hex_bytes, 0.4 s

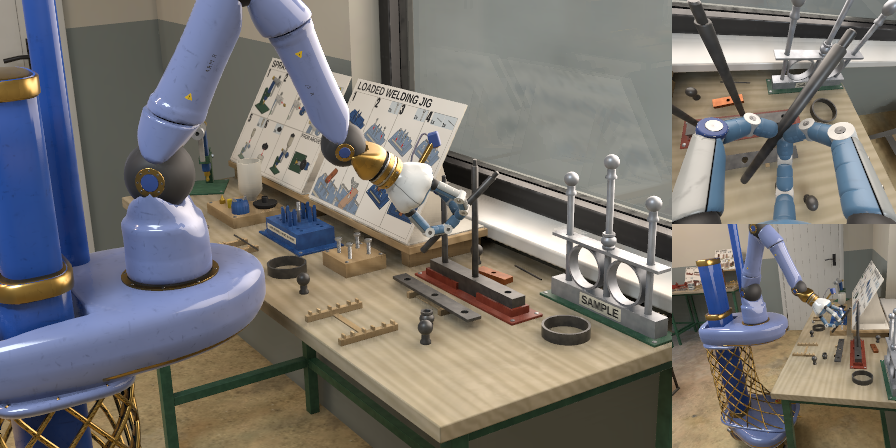R 191 529 1623, 79 60 16, 0 26 -97, 5, tips 0 -16 132, 4 5 132, -7 5 131. Base. Camera 710, -2 31 95, 100 5 0

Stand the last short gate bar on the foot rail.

A4D792B1C883BC84D8FFF800800800800800800800800800800800800
